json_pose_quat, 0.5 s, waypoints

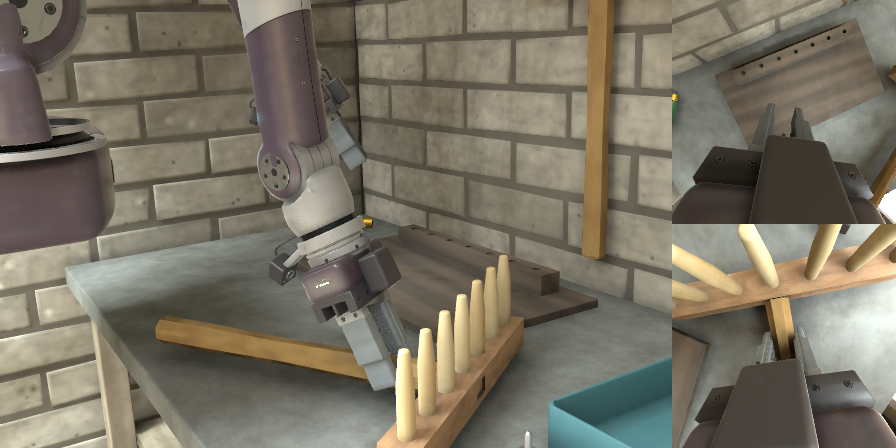R 369 -229 31, 23 -34 -91, -85 -53 -1, 29. L 562 153 180, 43 -30 -85, -56 -83 0, 25. Base. Camera -1 -812 348, 46 85 -23, 87 -49 -5
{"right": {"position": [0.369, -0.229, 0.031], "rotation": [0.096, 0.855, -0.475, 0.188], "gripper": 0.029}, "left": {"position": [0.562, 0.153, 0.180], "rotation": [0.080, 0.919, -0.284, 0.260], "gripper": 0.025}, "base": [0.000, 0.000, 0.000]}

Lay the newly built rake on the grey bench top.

{"right": {"position": [0.369, -0.229, 0.019], "rotation": [0.097, 0.855, -0.474, 0.188], "gripper": 0.020}, "left": {"position": [0.561, 0.153, 0.181]}}
